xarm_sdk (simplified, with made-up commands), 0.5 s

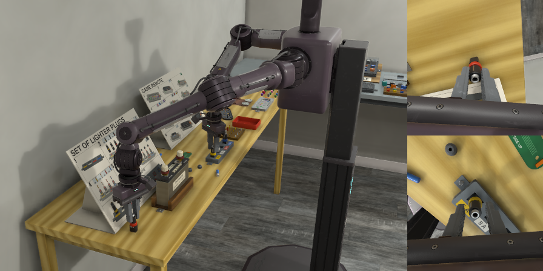R 403 42 859, 0 0 -100, 82 -57 0, 32. L 451 622 855, -1 0 -100, 31 95 0, 18. Base. Camera -217 1651 1661, 35 -85 -40, -92 -39 1
right.set_servo_cartesian([403.4, 42.0, 858.6, -180.0, 0.2, 55.0])
right.set_gripper_position(247)
left.set_servo_cartesian([451.3, 621.7, 855.1, 180.0, -0.4, 161.9])
left.set_gripper_position(136)
base.move(0.0, 0.0, 0.0)

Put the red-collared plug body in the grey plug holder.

right.set_servo_cartesian([403.7, 26.8, 892.2, -180.1, 0.0, 40.8])
left.set_servo_cartesian([461.8, 600.2, 916.4, 179.8, -0.2, 166.7])
left.set_gripper_position(98)
